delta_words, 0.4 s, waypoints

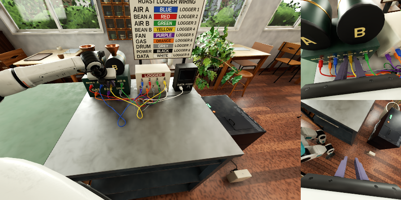R 463 280 -1, -11 97 23, 89 0 45, 29. L -248 355 570, -6 79 61, 99 0 11, 23. Base. Head 23 40. Camera 1302, 0 64 76, 100 0 0

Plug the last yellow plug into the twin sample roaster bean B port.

R right 0 L right 9 up 29 near 31 tipnear 4 E499500
